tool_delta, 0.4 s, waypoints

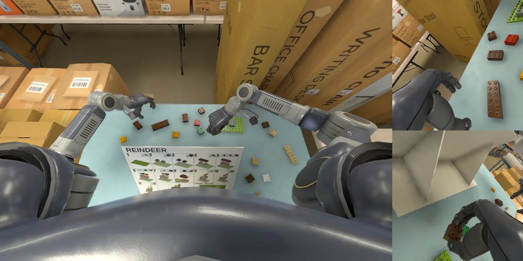R 104 643 286, 0 100 -1, -89 -1 -46, 26, tips 15 26 124, 24 67 125, 7 67 125, -10 42 56, -22 42 51. L -250 618 380, 1 100 0, -58 1 -82, 60, tips 15 -9 124, 24 -84 126, 6 -84 125, -10 -40 66, -22 -39 59. Base. Head 0 66. Camera 1509, 0 91 40, 100 0 0

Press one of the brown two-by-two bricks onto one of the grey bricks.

R470461501500499533485t503531489i498484495m499484494r500500500l501500500 L500500500t500500500i500501500m500500500r500500499l500500500 B500500500
